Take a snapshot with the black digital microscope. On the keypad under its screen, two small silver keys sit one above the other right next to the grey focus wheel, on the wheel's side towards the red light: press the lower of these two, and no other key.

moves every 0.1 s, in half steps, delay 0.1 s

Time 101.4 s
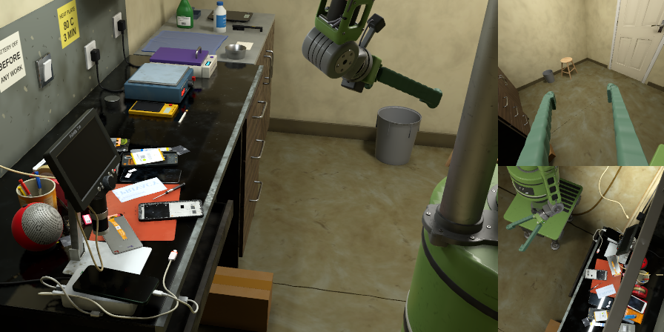C530 R592619547561546564573498432140e564491468

hold
R495502497501504506500
R486506491504508519500
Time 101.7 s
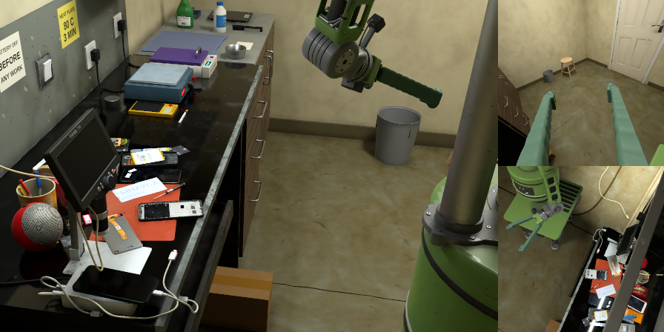C530 R591619547561548564572501431140e565490468

R473508484506514530500
R462510477506520540500
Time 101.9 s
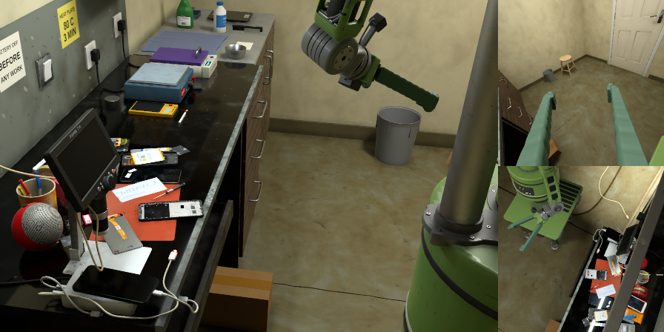C530 R588620545558554561567512427140e566488466

R450512475506524546500
R444512476507526551500
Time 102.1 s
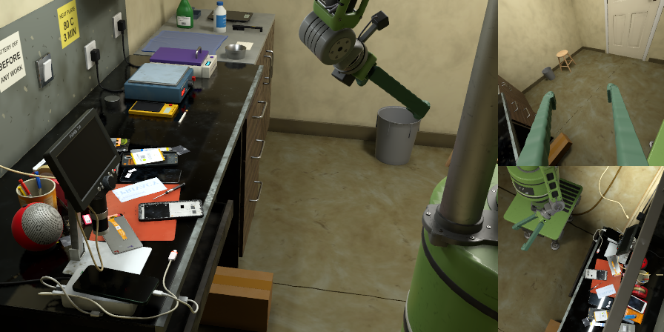C530 R582622542553562558556525421140e567485463

R436510474509528553500
R432508475507530555500
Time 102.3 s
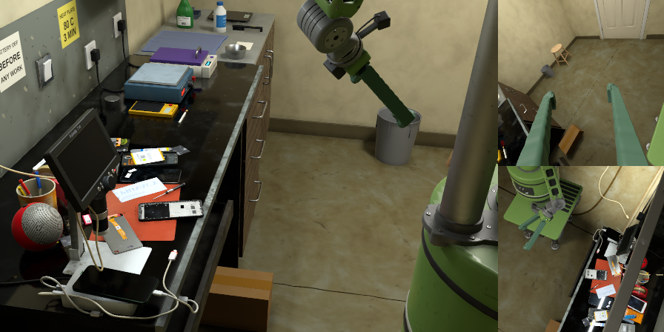C530 R575623539546570555541538417140e570482459

R430508475505530554500
R430506475503530552500
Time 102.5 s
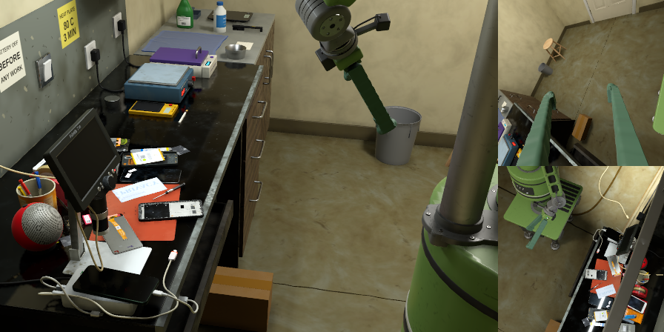C530 R569623537540575553527545415140e572480456

R428506472503532552500
R428506474501534551500
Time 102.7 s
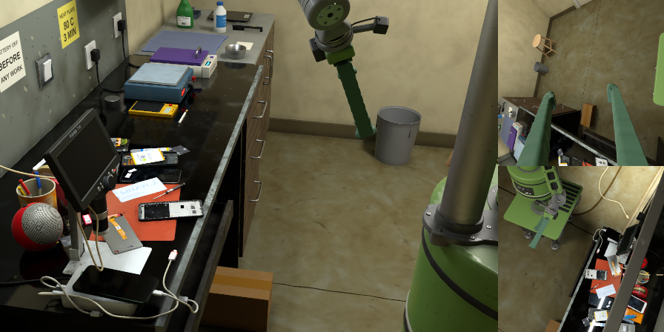C530 R559624533528582549502551414140e574478454

R430506473500536549500
R430506473498538549500
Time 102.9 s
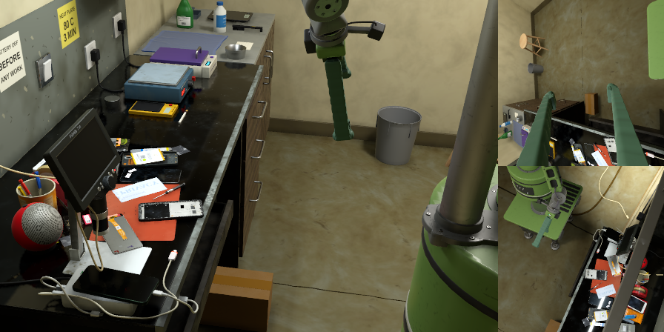C530 R553624531522586547486550415140e575476452

R428506472496538546500
R431508471492540545500
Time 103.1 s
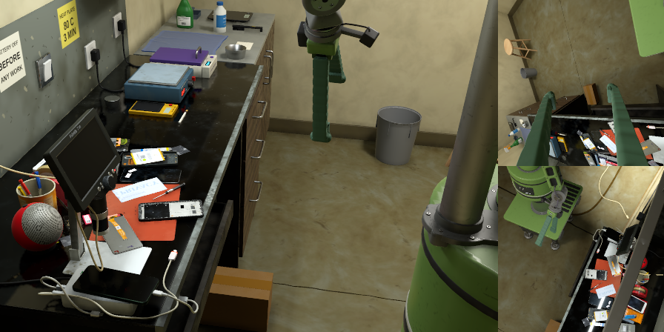C530 R545625528513589543465545418140e576475450

R433510471491542543500
R435508472491544541500
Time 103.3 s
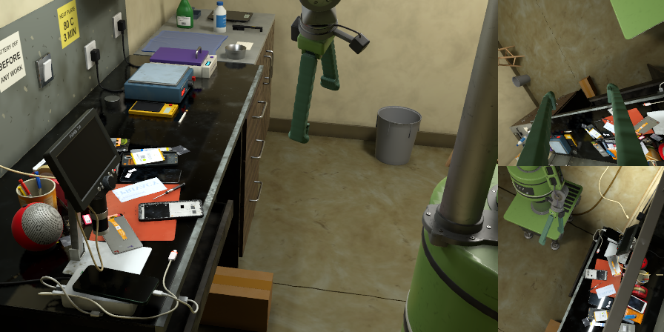C530 R538626525506592539446536424140e576475450

R433510469490544539500
R433512467486546538500
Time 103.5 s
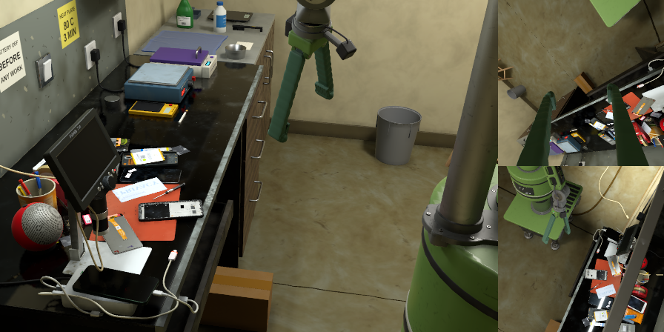C530 R530627522499593536429524434140e576475450

R433514467484546535500
R433514469484546535500
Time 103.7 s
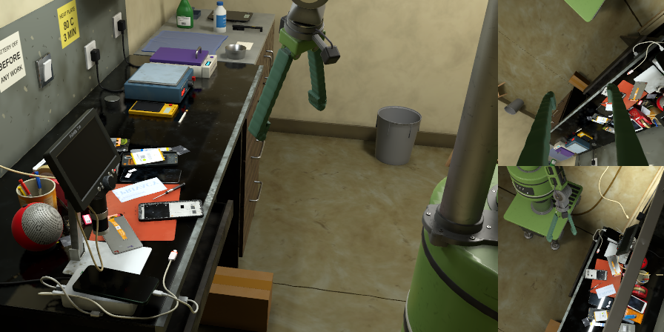C530 R521629518491595531413507451140e574476450

R433514467483548533500
R433514467479548530500
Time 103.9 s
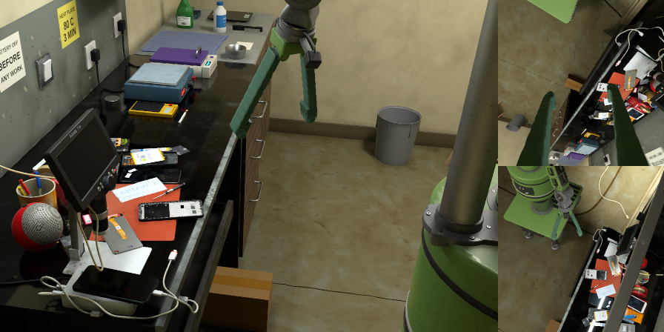C530 R514630514485595527405494468140e573477451

R430516464478548528500
R430516464478550528500
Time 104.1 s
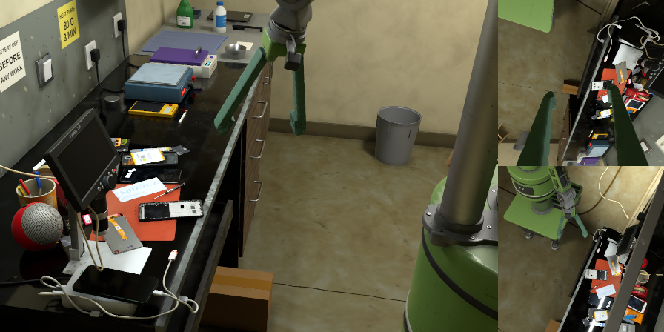C530 R506632510480595523402482487140e570478451

R430516462476550526500
R431516461475548523500
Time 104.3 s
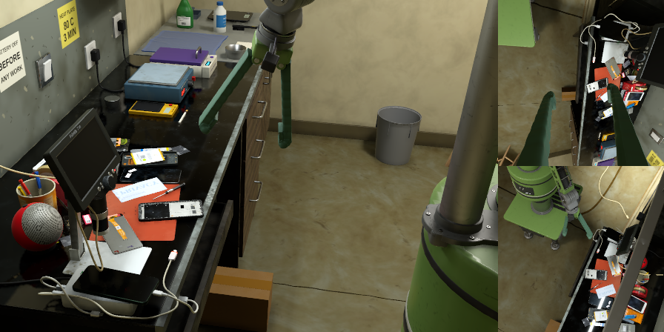C530 R501633508476595520403475503140e567480452

R429518460473548523500
R429520458471548520500
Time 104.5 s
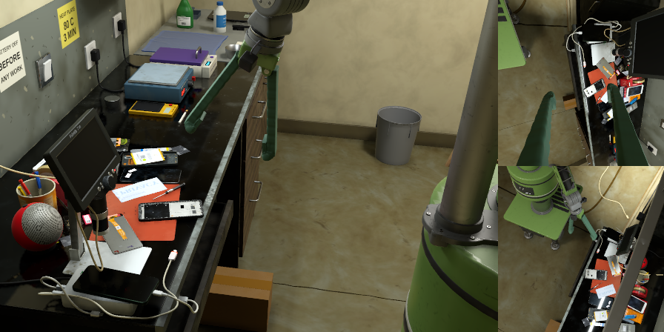C530 R491636502471595514410468529140e564482453

R429518458469550520500
R429520458470550518500
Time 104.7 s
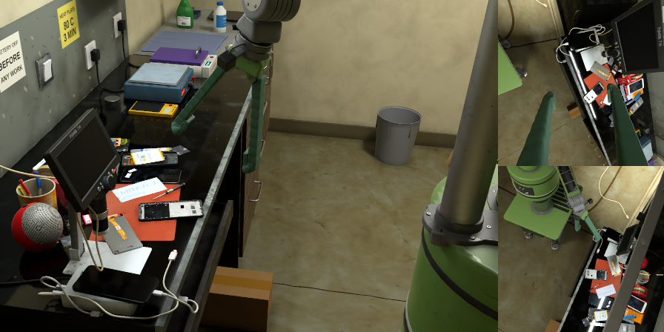C530 R483638498467594509420467550140e560485454

R434522457468548516500
R433522459468548516500
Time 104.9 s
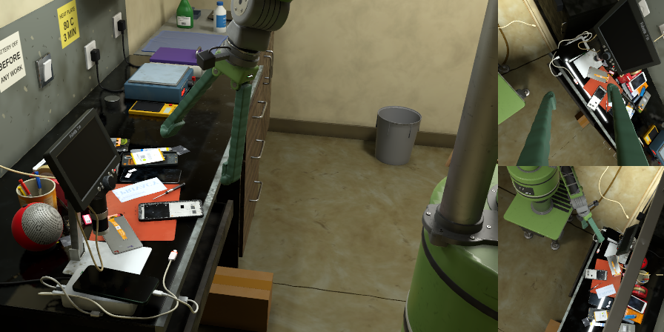C530 R476641493463593505432470567140e556488454

R435524461466548515500
R437524462466548513500
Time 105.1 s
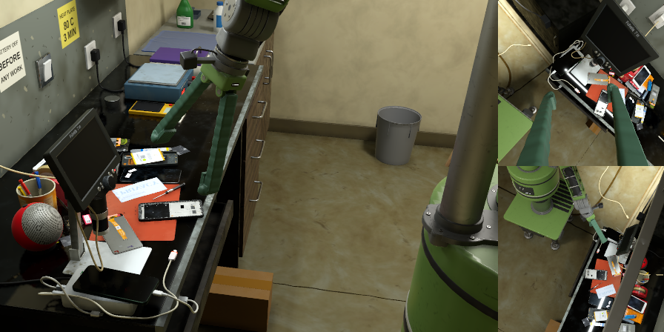C530 R469643489459591500448476582140e553491455

R442522465467546511500
R449520469469542510500
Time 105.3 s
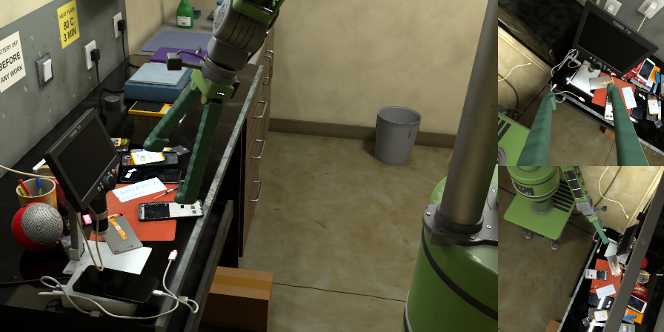C530 R464645486457590498460483590140e549494456

R458518477474534509500
R466514485480526508500
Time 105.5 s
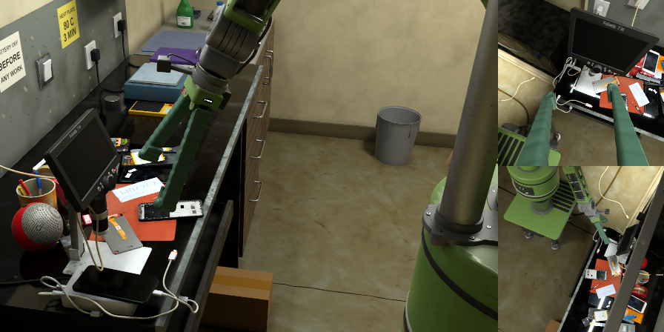C530 R460647483454589495473492596140e546497456

R476508489487518505500
R485504493491510502500
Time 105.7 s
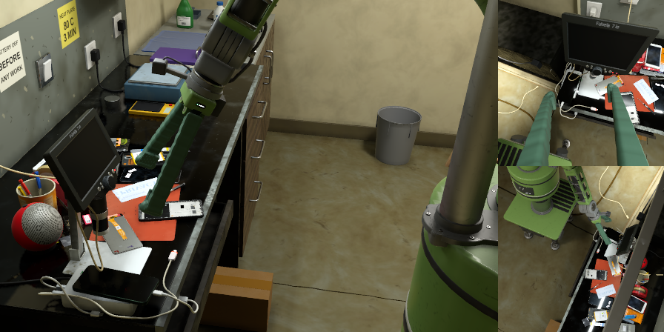C530 R457649482452587493480497598140e545499457

R493502496496504501500
hold
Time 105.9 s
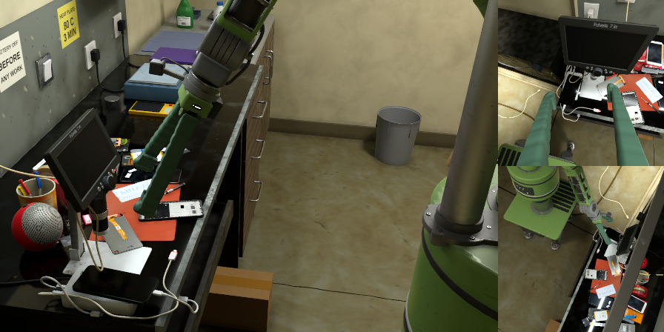C530 R456649481451587493482498598140e545499457

hold
hold
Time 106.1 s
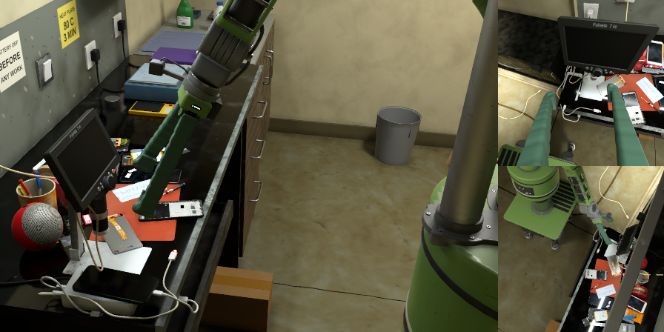C530 R456649481451587493482498598140e545499457

hold
hold
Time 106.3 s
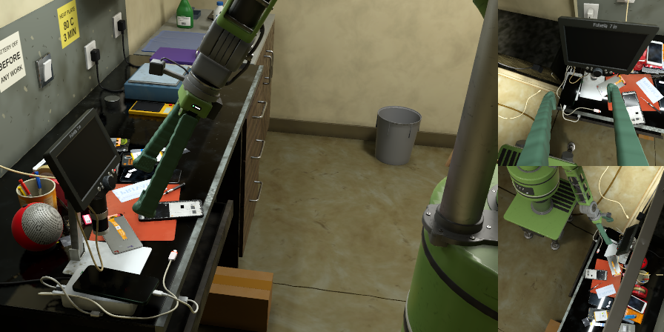C530 R456649482451587493482498598140e545499457

hold
R487512495
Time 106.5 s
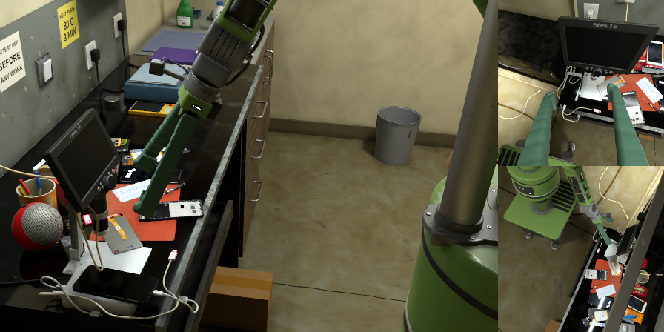C530 R456649481451587493482498598140e545499457

R471526492
R460530494
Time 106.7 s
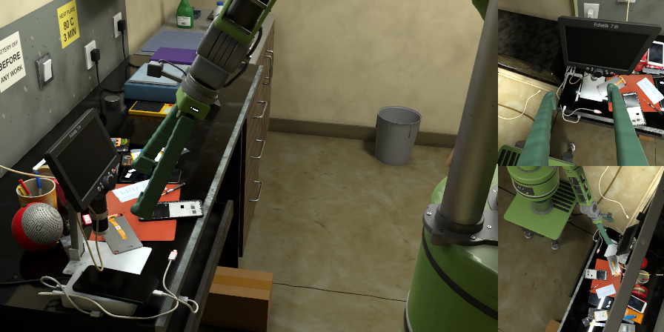C530 R452652480452587493482499598140e542502457

R460524497
R469516502
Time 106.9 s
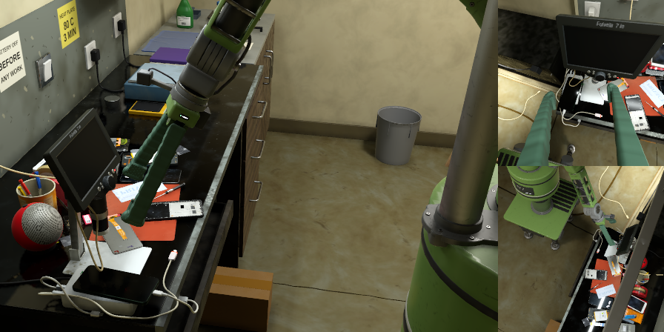C530 R448655480452587492482499598140e539506457

R477508501
R485504501
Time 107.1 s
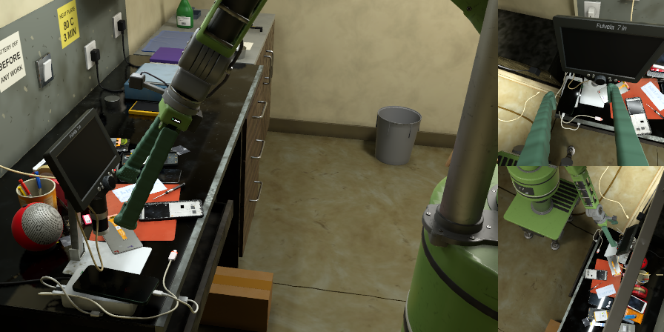C530 R446656481452587492482499598140e538507457

R489504502
R491506502
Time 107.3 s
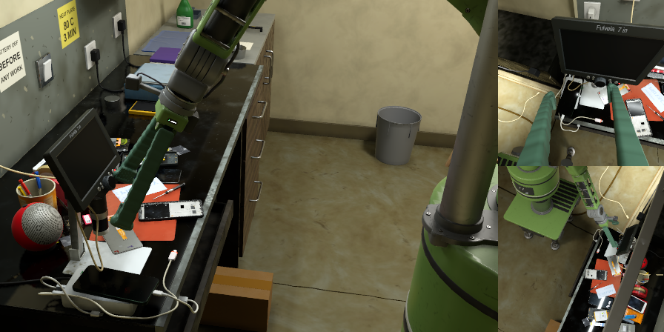C530 R445656481451587493482498598140e537508457

R492506500
hold
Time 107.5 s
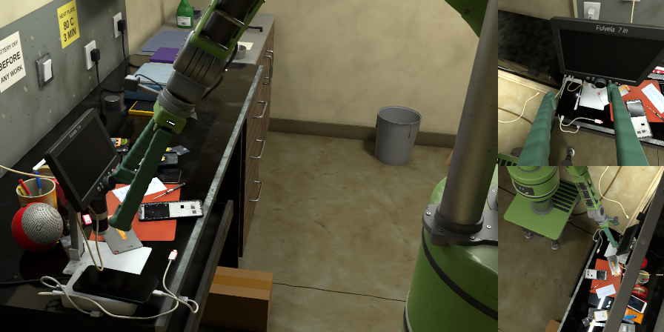C530 R444656481451587493483498598140e537509457

R498502500500500500500
R504500499
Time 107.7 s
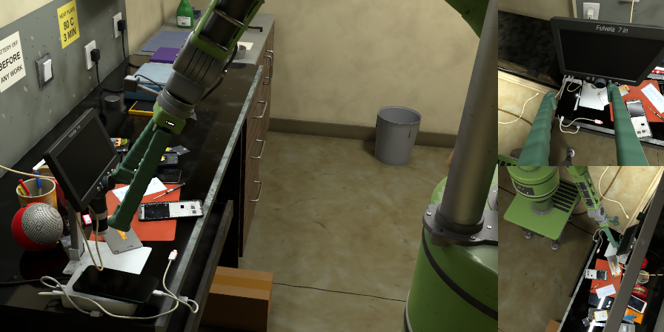C530 R444656481451587494483498599140e536509457

R513496499
R516492499
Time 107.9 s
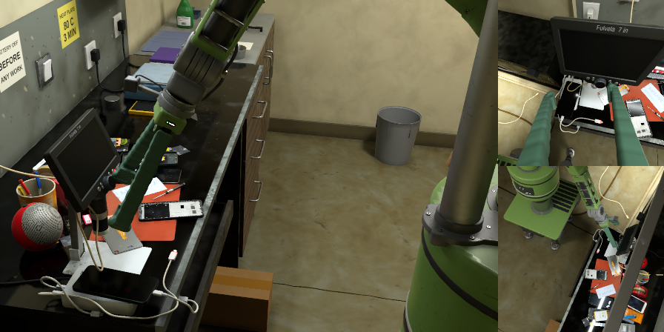C530 R446656481451587493483498598140e537508457

R516492499
R509496498
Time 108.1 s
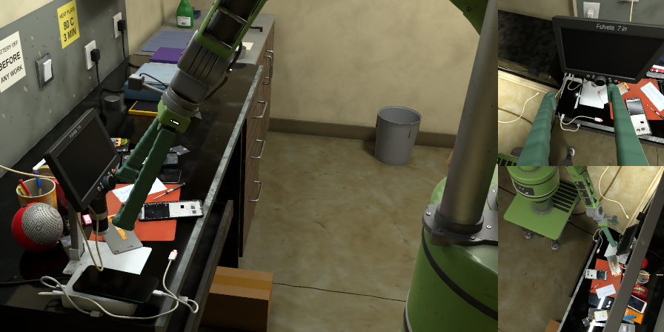C530 R447655481451587493483498598140e538506457

hold
hold
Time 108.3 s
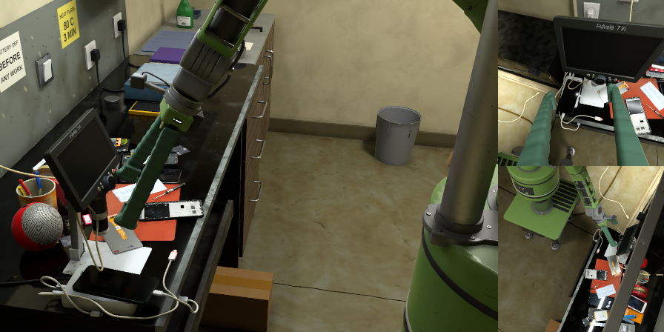C530 R447655480451587493483498598140e538506457

hold
R519488498
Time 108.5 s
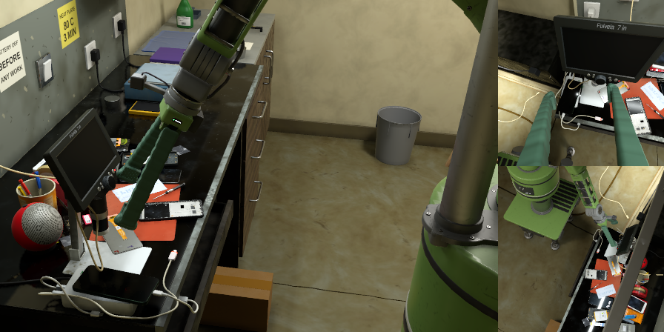C530 R447655480451587493482498598140e538506457

R540474496
R558456496
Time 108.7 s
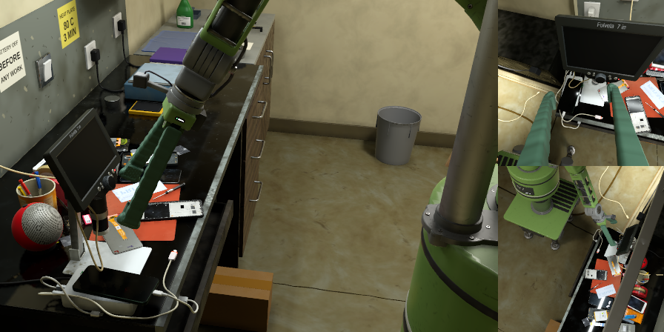C530 R453651480451587493483498598140e541503456

R570446497
R572442497
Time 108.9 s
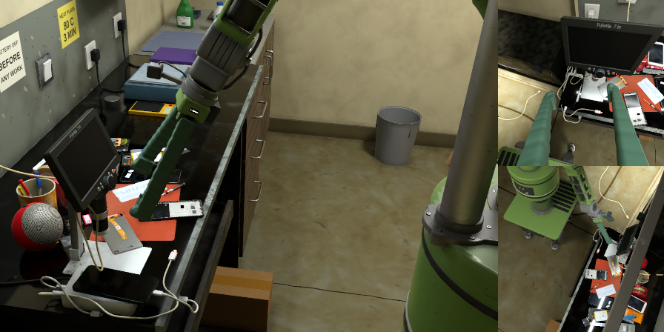C530 R461645480451587493483498598140e547496455

R568444496
R554456495
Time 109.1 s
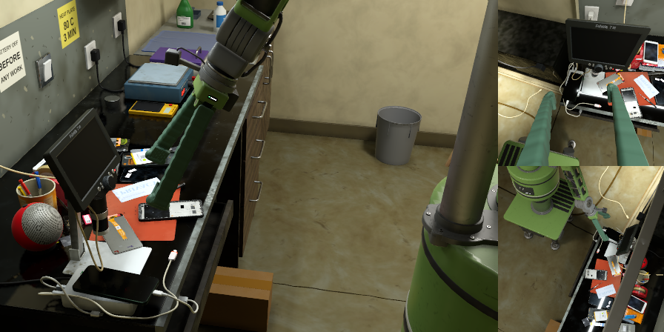C530 R468639479450587494483498598140e553490454

R538472496
R518488500
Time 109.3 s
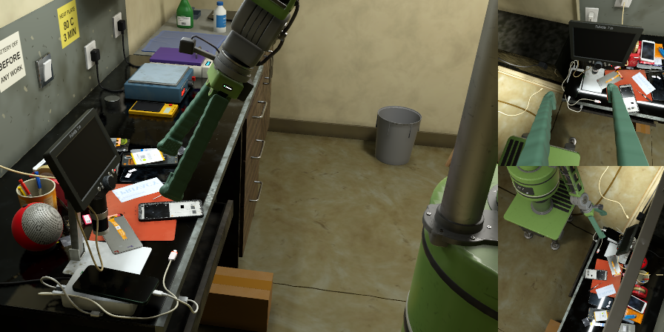C530 R470636479451587493483498598140e557486452

hold
hold
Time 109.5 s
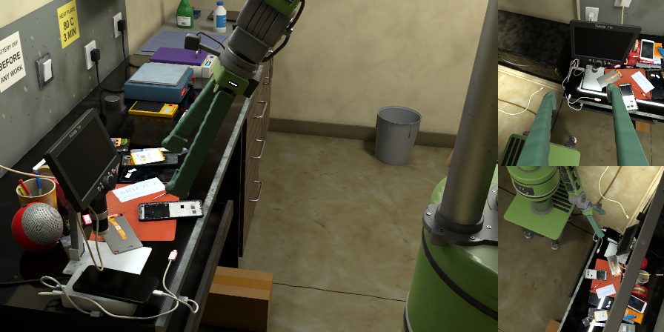C530 R471636479451587493483498598140e558486452

hold
hold
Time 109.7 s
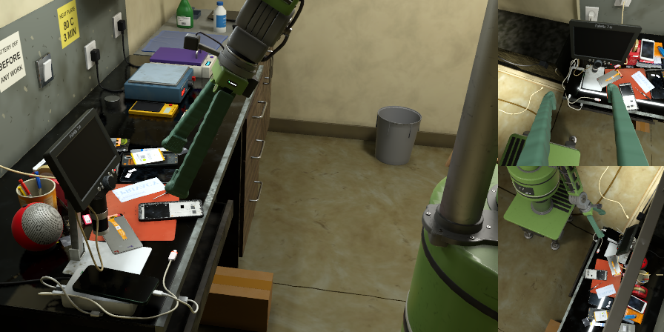C530 R471636479451587493482498598140e558486452

hold
hold
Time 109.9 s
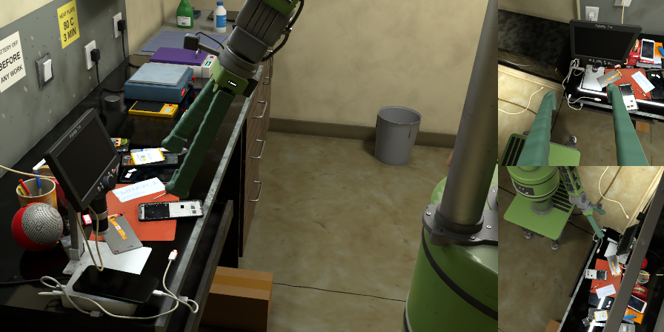C530 R471636479451587493482498598140e558486452

hold
hold
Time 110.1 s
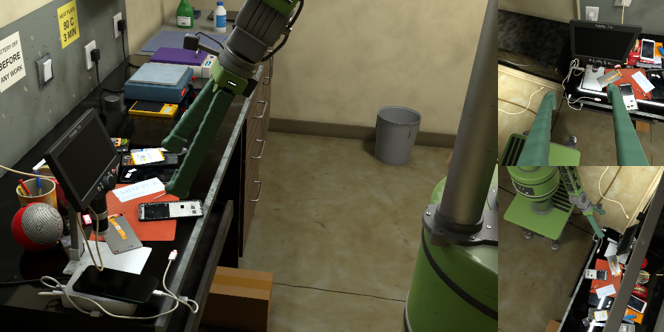C530 R471636479451587493482498598140e558486452

hold
hold
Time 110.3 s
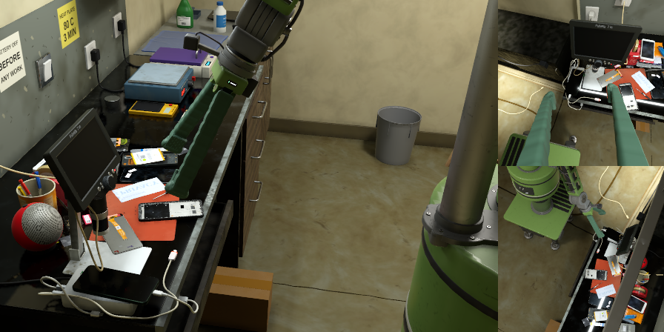C530 R471636479451587493482498598140e558486452

hold
hold
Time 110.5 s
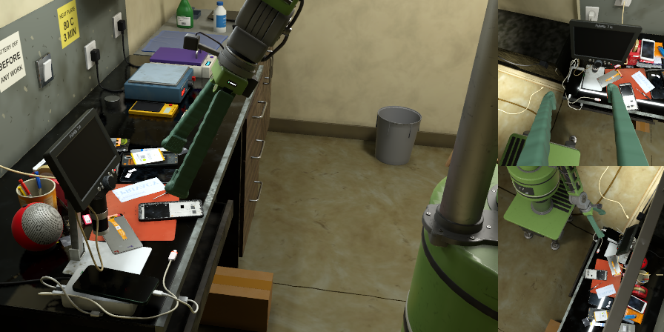C530 R471636479451587493482498598140e558486452

hold
hold
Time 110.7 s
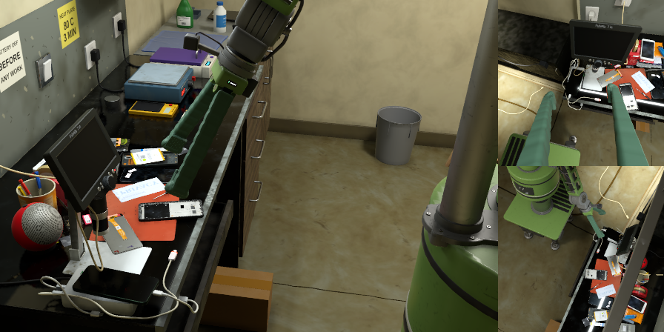C530 R471636479451587493482498598140e558486452

hold
hold
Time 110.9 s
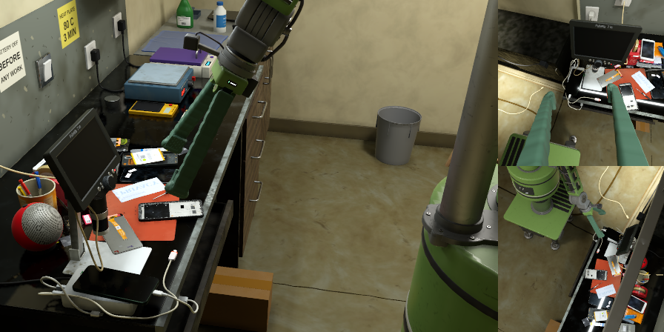C530 R471636479451587493482498598140e558486452

done
